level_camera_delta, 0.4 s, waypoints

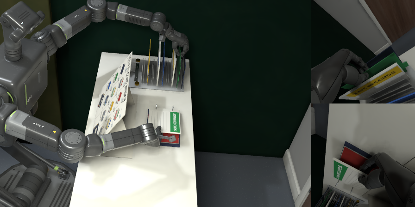R 130 1320 1249, 26 21 94, 0 98 -22, 1, tips 14 38 124, 23 54 125, 5 53 125, -10 43 56, -22 42 51. L 234 1229 1710, 15 99 7, -99 15 3, 0, tips 15 -37 124, 24 -52 126, 6 -53 125, -10 -40 66, -21 -39 59. Base. Camera 1383, 6 68 73, 100 -9 0

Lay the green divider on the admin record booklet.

R501507501485500504499t501520492i499490496m500491496r500500500l500500500 L501480501500500511501t502480492i498506496m499509495r500500496l501499496 B500500500
